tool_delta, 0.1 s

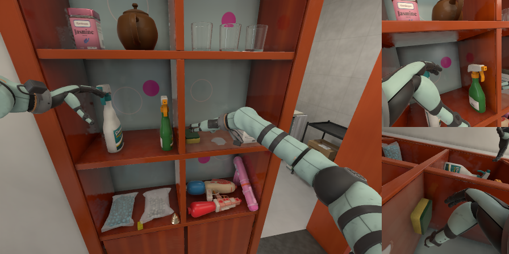R 47 283 623, -23 57 79, -97 -16 -17, 78, tips 12 -6 104, 18 84 105, 3 84 105. L -262 129 444, 65 64 40, 14 41 -90, 81, tips 13 22 96, 18 -101 98, 4 -101 98. Head -10 22. Camera 1557, 0 39 92, 100 0 0

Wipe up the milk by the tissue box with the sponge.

R501503507498498496500t500500500i500501500m500500500 L500500500t500500500i500500500m500499500 E500500
